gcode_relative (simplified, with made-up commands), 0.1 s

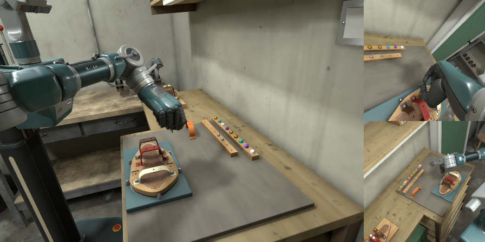R 524 -224 135, 6 3 -100, 80 -60 3, 1, tips 18 34 107, 19 55 108, 7 45 63, -10 43 57, -22 42 52. Base. Camera 559 -780 415, -1 91 -41, 100 -3 -8

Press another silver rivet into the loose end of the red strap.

G91 G1 X-15.9 Y-3.4 Z5.1 A0.6 B-0.6 C-3.9 S0.0
